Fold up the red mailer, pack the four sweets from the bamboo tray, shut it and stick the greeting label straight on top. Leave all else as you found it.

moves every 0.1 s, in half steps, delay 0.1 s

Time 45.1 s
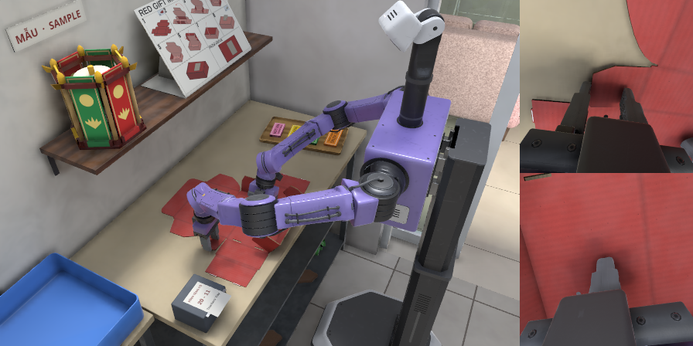C539 R489785536480594474410493542000e564722604 L450783505502600506543494590041e494690443

L512462526
L512464526504500497500
L500476500515500492500e508504466
L487492471529500485500
L480524459536500482500
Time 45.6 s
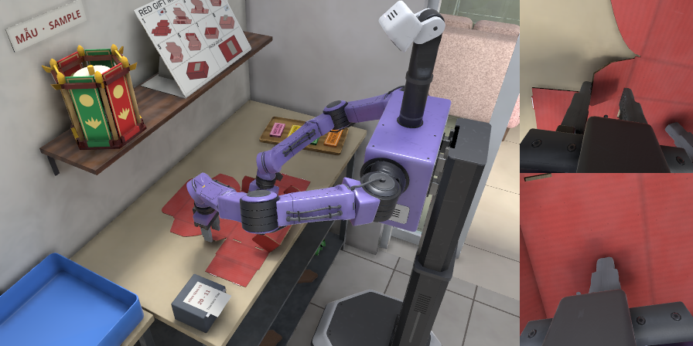C539 R489785536480594473410493542000e564722604 L452775508505599510543489590040e494686442

L481546466535500484500
R500514500500500500500 L492554489526500488500
L501544507517498493500
L507524521
L511504528
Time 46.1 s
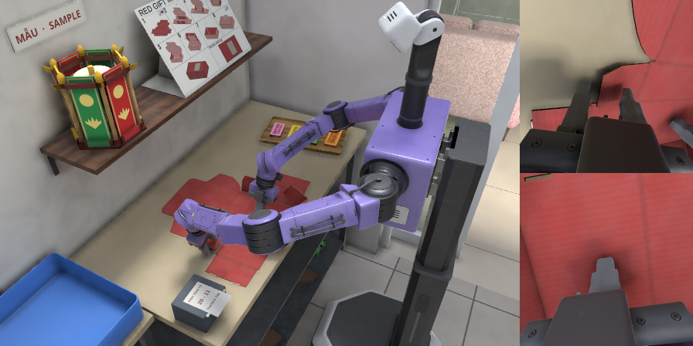C539 R489785536480594473410492542000e564722604 L450784503514594530540467585040e496695434

L512480530503500499500
L514460531
L517450542491500505500e494472513
L522450551478500509500
L526462562475500510500
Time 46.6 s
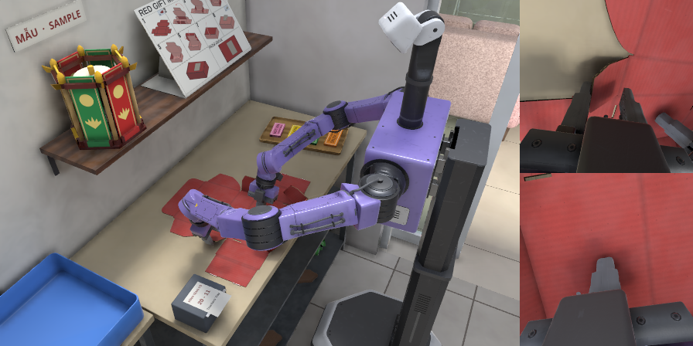C539 R489785536480594474410492542000e564722604 L453777510513595528540469586040e496693435

L529472568480500508500
L533488574497500501500
L535498578512500495500e494510530
L533520574523500489500
L530538566526500488500
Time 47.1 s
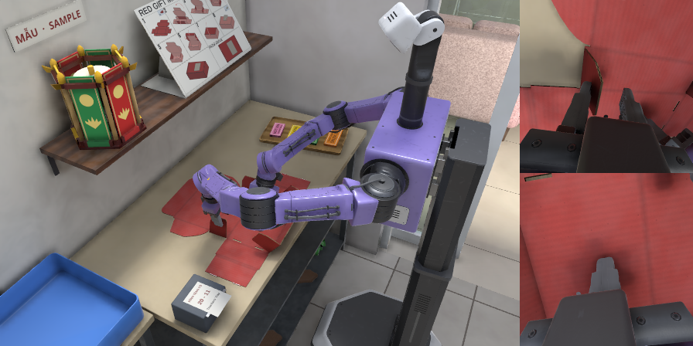C539 R489785536480594473410492542000e564723604 L460773525511597523541475588040e494688446

L522552551523500489500
L513554533520500492500
L505540518
L501518507
L495486506503500499500
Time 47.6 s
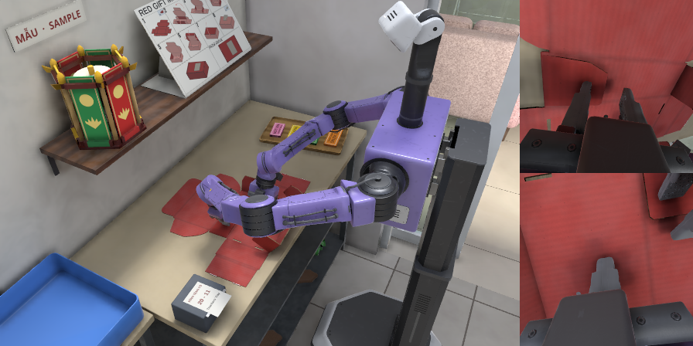C539 R489785536480594474410492542000e564722604 L464782534517592536539460583040e493697449

L488462507498500499500
L467442508490500506500e496468518
L446440505478498514500e494460539
L425462499464498523500e495466569
L411488490453498528500
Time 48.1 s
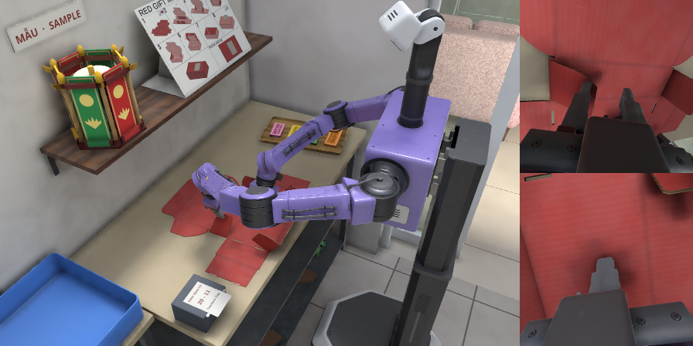C539 R489785536480594474410492542000e564722604 L458773535512595529541468586040e493692451

L409508467455498527500
L418518444464498524500
L439520434477500515500
L459518442
L478514463
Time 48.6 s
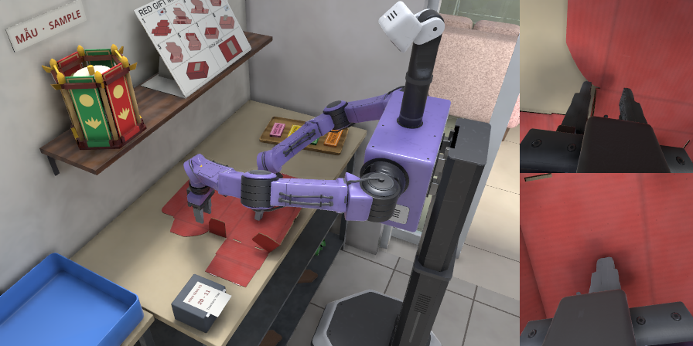C539 R489785536480594473410492542000e564722604 L442774526496600503543499590040e493689464

hold
hold
hold
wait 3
L496502498
hold
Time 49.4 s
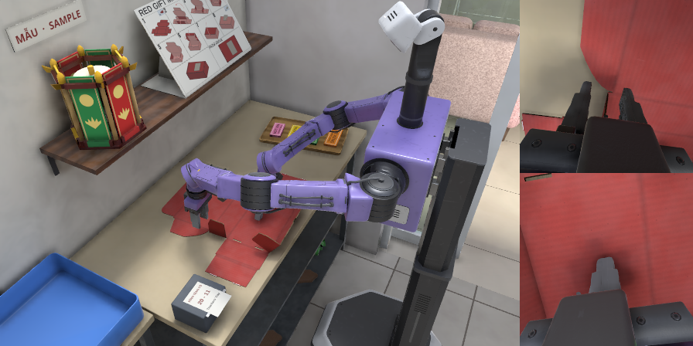C539 R489785536480594473410492542000e564722604 L440775523495600502543500590040e493689463

hold
hold
L514500498502500501460e497494483
L529498496501502503500e500486464
L540488491504502506500
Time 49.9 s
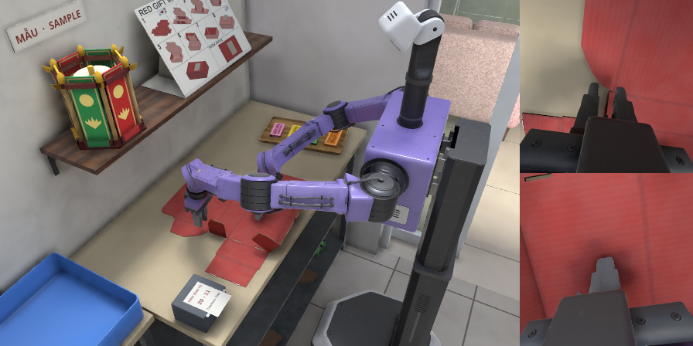C539 R489785536480594473410493542000e564722604 L441775522495600502543500590007e493689462

L540476486505502509500
L540468482505500512500
L545470477505500512500
L546474474505500512500
R497514501 L551484474505500512500e512474439
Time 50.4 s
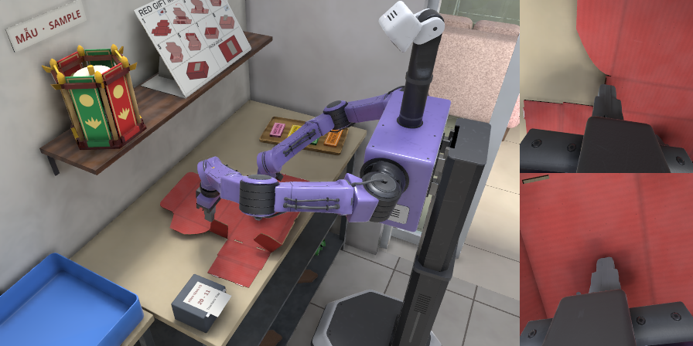C539 R490785535480594473410493542000e564722604 L450768519485599507543500590000e494681450

L552490472505500512500
L553498473505500512500
L554506471506500510500
L554514471506500510500
L553524473506500510500
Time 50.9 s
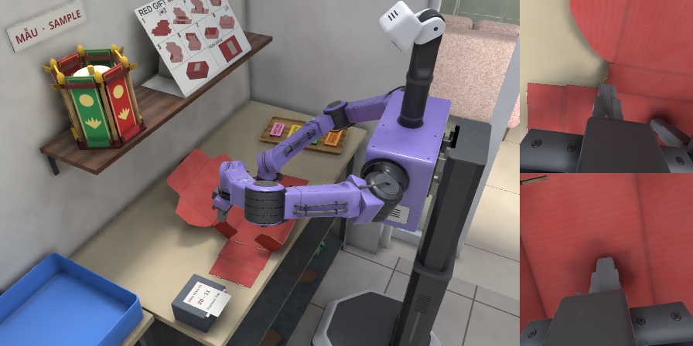C539 R490785535480594473410493542000e564722604 L461764514474596512544500590000e497675437

L548534475505500512500e510514461
L538540481505500509500
R497510501 L525546485
R499494502 L509540491502500501500
R505470504e502488514 L497534496
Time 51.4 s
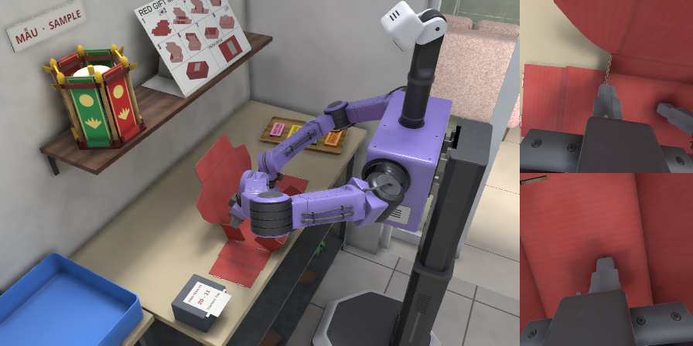C539 R490785535479594474410492542000e564722604 L471767509466593516544500590000e499676428

R508434506e501474525
R517406511501500498500e500460531
R543400517508500493500e501446538
R569408527518502486500e501436538
R595432538527502477500e502432537
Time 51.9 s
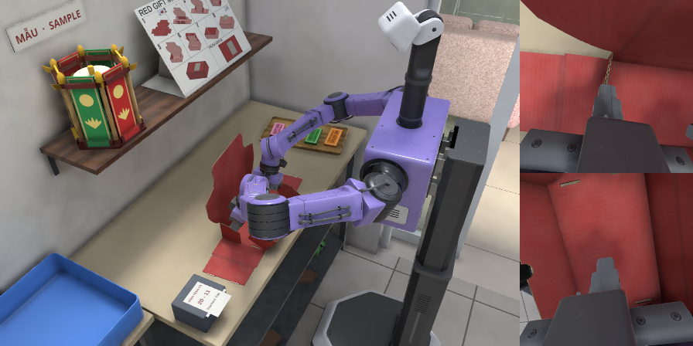C539 R495770538481595476410493542000e564716609 L470770510466593517544500590000e499677428

R610454547533502474500e506432534
R611472555534502472500e509440531
R602480559529502477500e517448533
R575492557520502483500e523466531
R547500550e531486533
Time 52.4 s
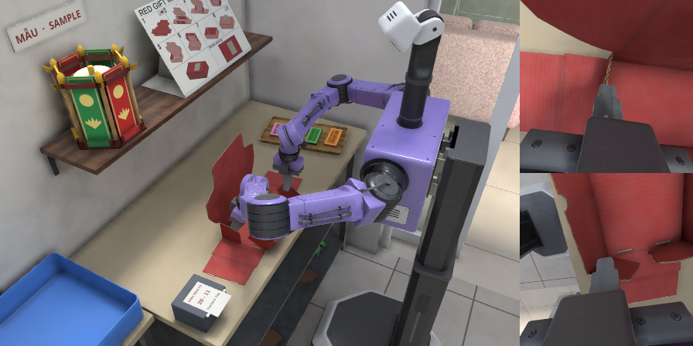C539 R517760548497600497410498543000e567703618 L470770510466592517544500590000e499677428

R524504534e520494519
Re511498510
hold
hold
hold
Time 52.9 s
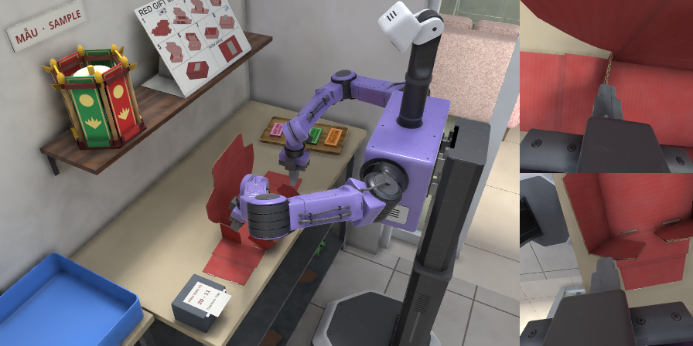C539 R521761554500600500410500544000e571701622 L470770510466592517544500590000e499677428

hold
R497502501
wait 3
R486506506500498500540
R474510512500496500540
R465514516500494500534
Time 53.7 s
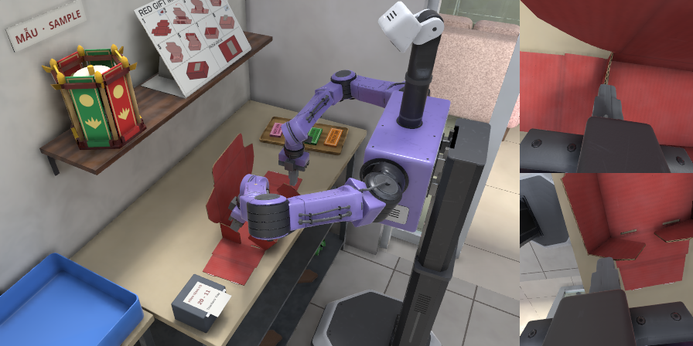C539 R521761554500600500410500543010e571701622 L470770510466592517544500590000e499677428

R464514518500494500500
R462516519500494500500e496514494
R462516519e494516490
R461516516500496500500e494516490
R461514516e492512489
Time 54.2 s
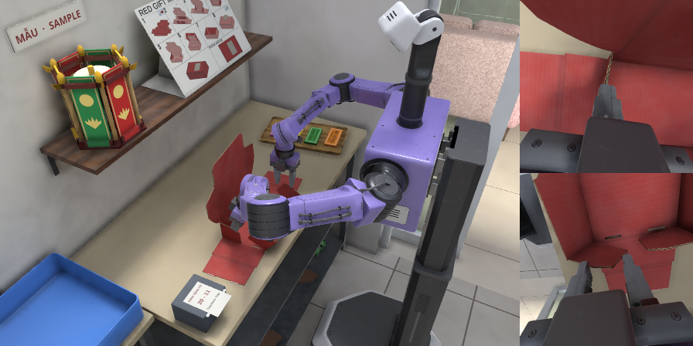C539 R513764558500600500408500539044e569703620 L470770510466592517544500590000e499677428

R461514516
R463516517
R463518515
R466522515
R470526512
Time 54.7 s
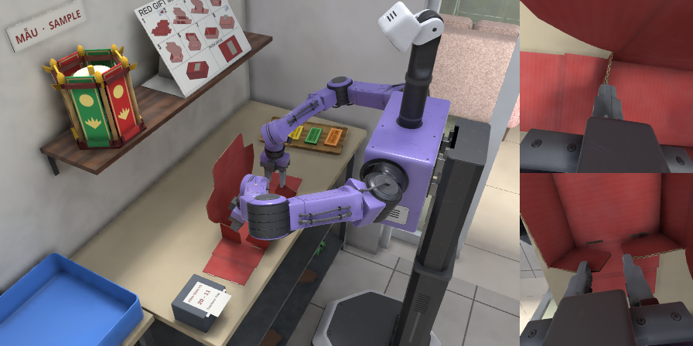C539 R505767562501600500408501538044e567705617 L470770510466592517544500590000e499677428

R478528509
R488522505
hold
hold
hold
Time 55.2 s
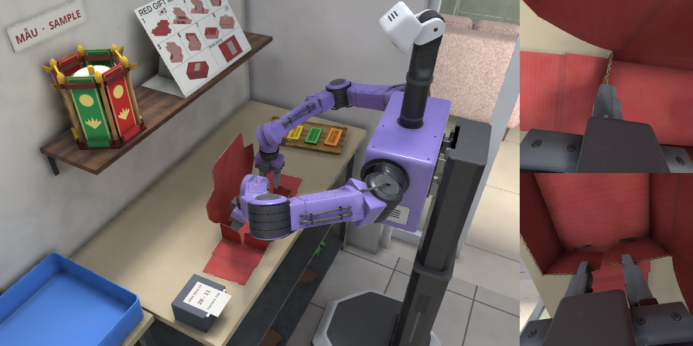C539 R501770563500600500408500538043e566706615 L471770509466592517544500590000e499677428

L507498495495498491536
L517492488491498482500
L520498486483494467500
L519510485479494456500
L516526490479492452500
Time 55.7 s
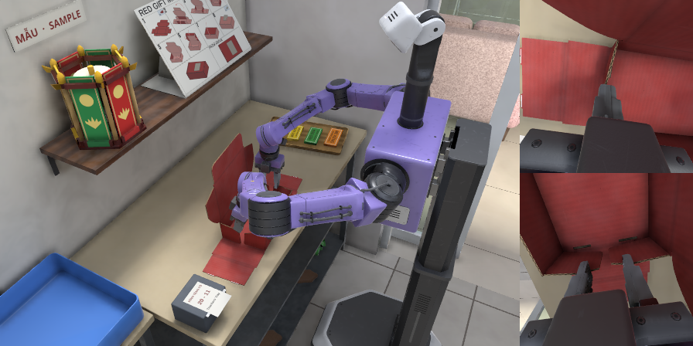C539 R500770563499600500408499538043e566706615 L474769507477597510542500591000e499675429

L514536494483494458500
L511542501489496472500
L505540504e489526523
Re504514497 L500528504497500496500e494518513
hold
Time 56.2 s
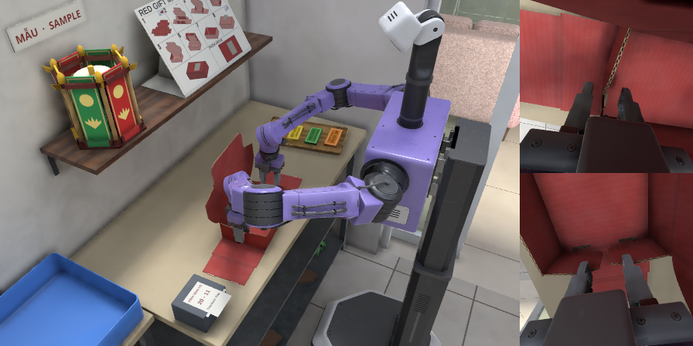C539 R500770563499600500408499538043e566706616 L477777506500600500539500592036e496677437

hold
R499516502 L497502501
hold
L497502501500500500464
hold
hold
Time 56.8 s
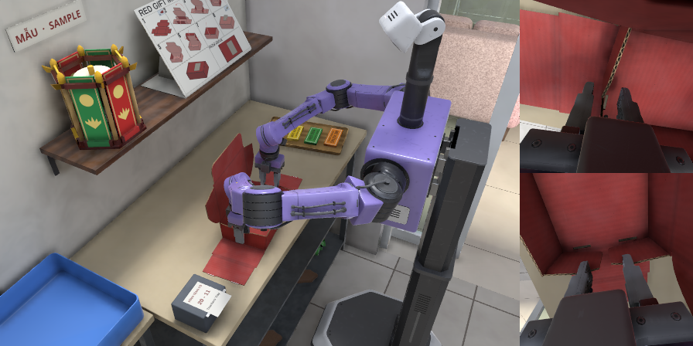C539 R500770563499600500408499538043e566707615 L477778506500600500539500592018e496679438

hold
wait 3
L497508501
R499512502 L497512501
R500490504499502497500 L497516501
R503470508499506497500 L498520499
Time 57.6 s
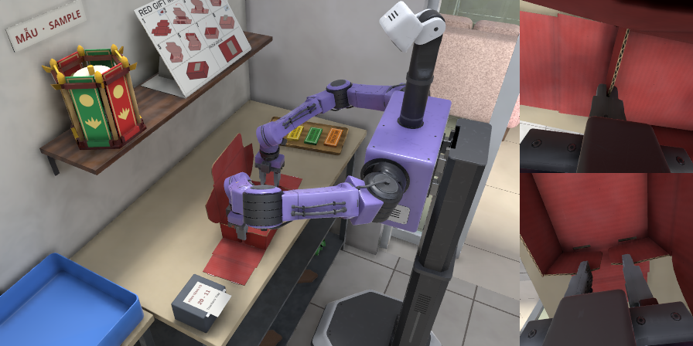C539 R500770563499600500408499538043e566707615 L477778507500600500539500592002e496679438

R507462521498528499500e512474521 L496520498
R514470536496552498500e522478528
R516488548495570497500e535484537
R517500551495578497500e536486535
R519506552495580496500e537488534
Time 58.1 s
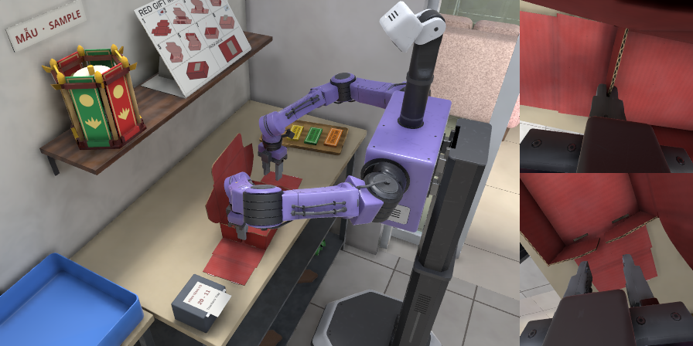C539 R504764570499600498424501565044e569703620 L477778507500600500539500592002e496679438

R517508551495580496500e538488532
R519510552495580496500e540492531
R519514552495580497500e543494530
R518524554495580497500e544498528
R517536555495580497500e543500526
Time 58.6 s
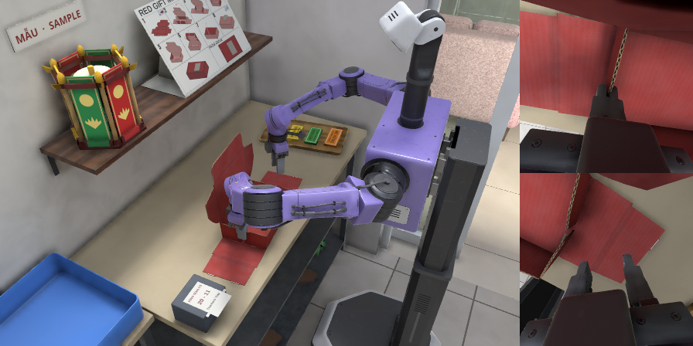C539 R509765581499600495476505597044e578701627 L477778507500600500539500592002e496679438

R517546555496578498500e542506523
R518548554497574496500e542514518
R515542543496562498500e533512514
R510532534496546498500e526506511
R504520520498526499500e513500506
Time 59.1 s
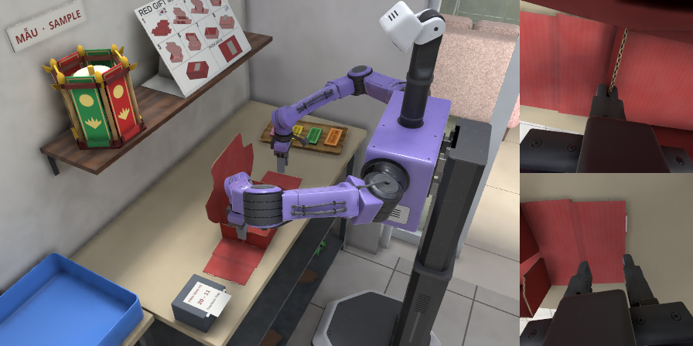C539 R513774592497600493531508595044e587702632 L477778507499600500539500592002e496679438

Re504500502
hold
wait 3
R494504499
R492504498
hold
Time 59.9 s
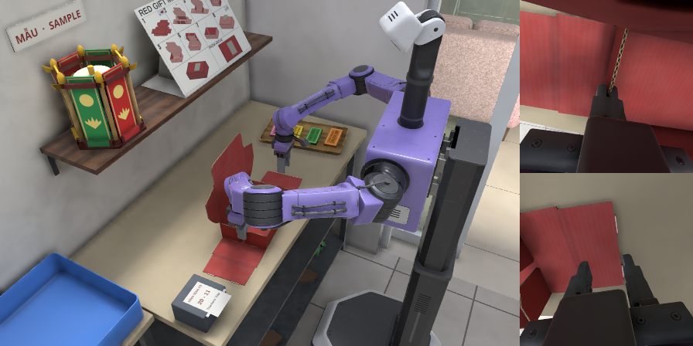C539 R514776594497600493538508592044e589702633 L477778507499600500539500592002e496679438

hold
hold
R497516501
R497532501
R499548502
R499552502e499526493
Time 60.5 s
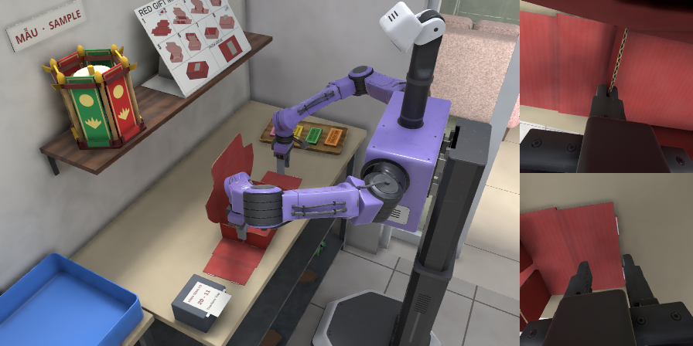C539 R514778594497600493538508592044e589703633 L477778507499600500539500592002e496679438

R500548500
R496538498
R491524491
R488512483
R489508481
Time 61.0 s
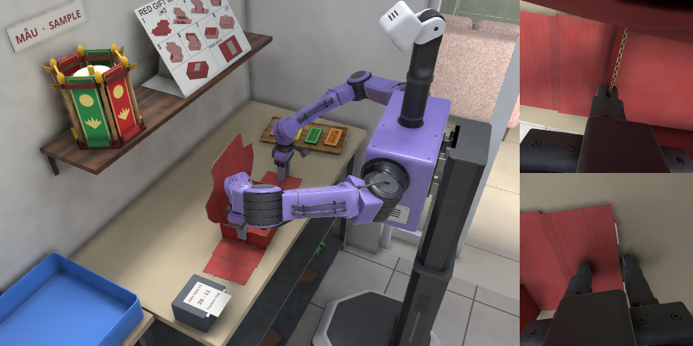C539 R514787594497600493538508592044e588707631 L477778507499600500539500592002e496678438

R489506481
R491502487
R491498487
R491492487 L495520496
R491486487
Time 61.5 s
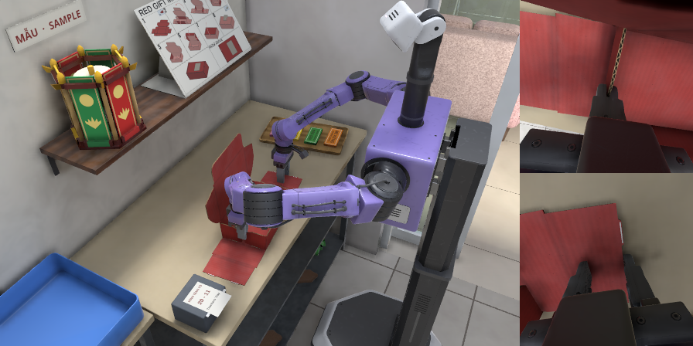C539 R513787592497600494539506592045e586707630 L477778507499600500539500592002e496679438

R492480489497500501500 L497520496
R491474487500500500500
R491470482505500498500
R487468476509500495500e476488490
R485468472514500494500
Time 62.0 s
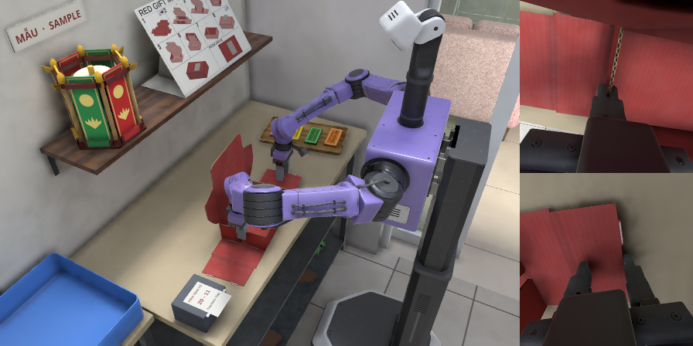C539 R513782591498600496539505592045e585704631 L477778507499600500539500592002e496679438

R484470470517500493500
R485474468520500492500
R485478466520500490500
R484482465520500490500
R483484463520498492500
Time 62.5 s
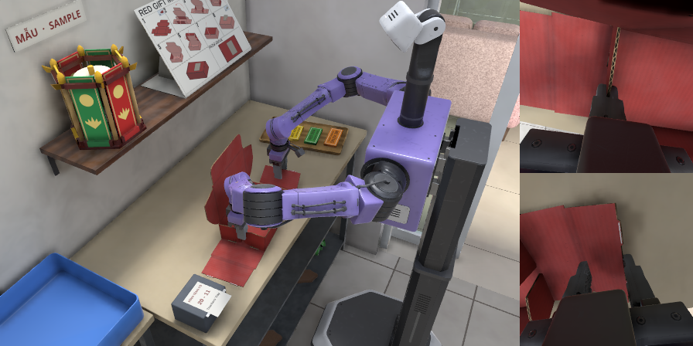C539 R511775587504599511539489591045e576700626 L477778507499600500539500592002e496679438

R481488462514498494500e454494462
R481490462511498496500
R484494465
R486496473498500499500
R497500501484500505500
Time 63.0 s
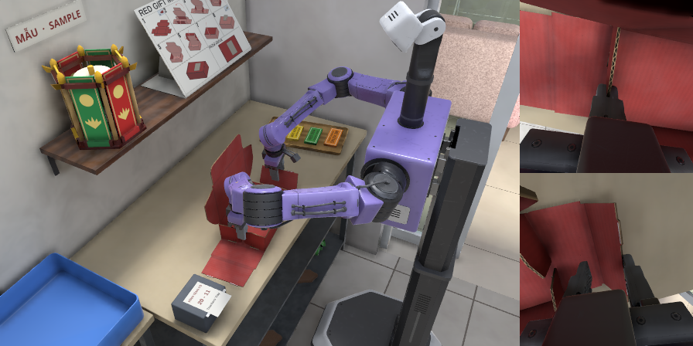C539 R508771580509597523538475589045e566696618 L477778507499600500539500592002e496679438

R510504529470500512500
R519510552455500518500e605528581 L499520497
R522516560450500520500e622538578
R520526559452500521500
R517536551457500519500
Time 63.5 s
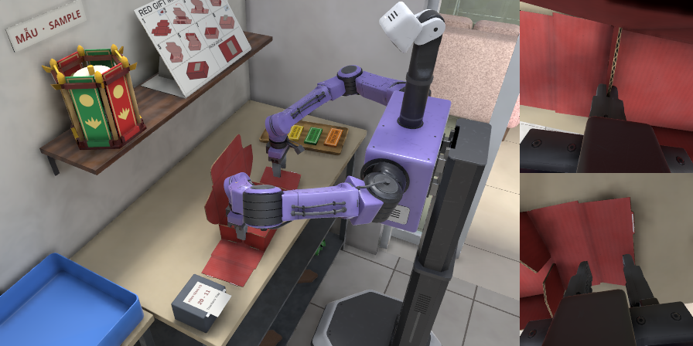C539 R510772586500600501539499592044e580700628 L477778507499600500539500592002e496679438

R508542533467500513500
R500538513478500509500
R491518487
R483494467497500501500
R476476448511500496500e455496482
